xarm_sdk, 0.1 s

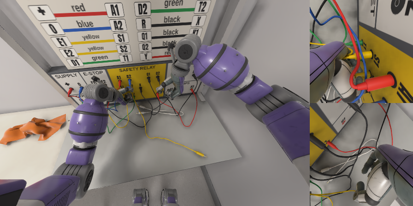R 456 -31 1008, -17 70 -69, 17 -67 -72, 11, tips 17 28 106, 17 65 108, 7 44 74, -10 40 66. L 549 122 941, 72 -67 -20, 6 -22 97, 0, tips 13 -36 106, 18 -56 110, 6 -46 63, -10 -44 56. Base. Head 0 52. Camera 134 -1 1362, 62 0 -79, 0 -100 0
right.set_servo_cartesian([455.9, -30.6, 1008.2, -133.6, -0.2, 14.1])
right.set_gripper_position(100)
right.move_thumb(17.0, 28.3, 106.1)
right.move_index(17.5, 65.4, 107.9)
right.move_middle(6.6, 43.9, 74.0)
right.move_ring(-9.6, 40.3, 65.6)
left.set_servo_cartesian([548.7, 121.9, 941.3, 101.6, -6.7, 45.9])
left.set_gripper_position(3)
left.move_thumb(13.0, -35.7, 105.8)
left.move_index(18.2, -56.5, 109.8)
left.move_middle(6.5, -45.6, 62.9)
left.move_ring(-10.2, -43.8, 55.7)
base.move(0.0, 0.0, 0.0)
head.move(0.0, 52.0)

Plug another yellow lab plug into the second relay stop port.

right.set_servo_cartesian([458.2, -30.1, 1007.2, -133.5, -0.1, 14.1])
right.set_gripper_position(102)
right.move_thumb(17.0, 28.4, 106.1)
right.move_index(17.4, 65.2, 107.9)
right.move_middle(6.6, 43.9, 74.1)
right.move_ring(-9.6, 40.7, 65.1)
left.set_servo_cartesian([555.1, 123.3, 941.8, 101.5, -6.9, 45.9])
left.set_gripper_position(0)
left.move_thumb(20.2, -57.0, 93.0)
left.move_index(23.4, -34.8, 93.5)
left.move_middle(6.5, -45.6, 63.0)
left.move_ring(-10.2, -43.7, 55.8)
base.move(0.1, 0.0, 0.0)
